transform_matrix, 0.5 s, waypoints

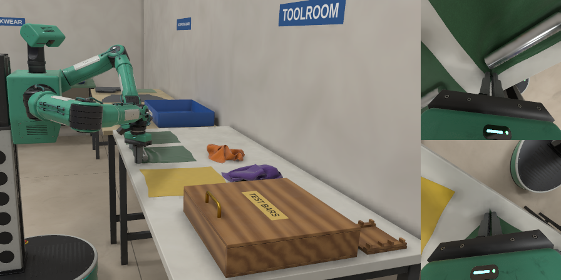R 454 -316 863, 0 1 -100, -66 75 0, 5. L 462 -80 863, 0 0 -100, -70 -72 0, 5. Base. Camera 200 -1978 1378, 32 92 -24, 95 -32 4
right matrix: -0.747 -0.665 0.003 0.454 -0.665 0.747 0.006 -0.316 -0.006 0.003 -1.000 0.863; gripper: 0.005
left matrix: 0.719 -0.695 0.004 0.462 -0.695 -0.719 -0.004 -0.080 0.006 0.000 -1.000 0.863; gripper: 0.005
base: 0.000 0.000 0.000

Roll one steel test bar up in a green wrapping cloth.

right matrix: -0.747 -0.665 0.009 0.455 -0.665 0.747 0.003 -0.317 -0.009 -0.004 -1.000 0.864; gripper: 0.000
left matrix: 0.718 -0.696 0.003 0.462 -0.696 -0.718 -0.002 -0.079 0.004 -0.001 -1.000 0.864; gripper: 0.000
